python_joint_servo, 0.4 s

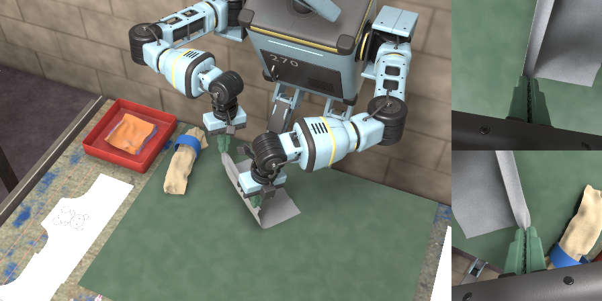R joints 124 27 -89 106 89 -91 30, 487 -81 970, 14 -1 -99, 75 -65 11, 2. L joints 125 17 -93 67 100 -84 -81, 621 81 969, 3 -14 -99, -76 64 -11, 2. Torso joints 394. Base. Camera 1402 426 2158, -58 -31 -75, -44 90 -3
right.servo_j([2.170, 0.470, -1.553, 1.858, 1.551, -1.593, 0.523])
right.gripper.move(0.002)
left.servo_j([2.174, 0.302, -1.624, 1.161, 1.749, -1.475, -1.418])
left.gripper.move(0.002)
torso.move(0.394)
base.move(0.000, 0.000, 0.000)

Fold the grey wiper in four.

right.servo_j([2.159, 0.481, -1.589, 1.824, 1.481, -1.594, 0.472])
right.gripper.move(0.000)
left.servo_j([2.142, 0.247, -1.616, 1.077, 1.707, -1.408, -1.451])
left.gripper.move(0.004)
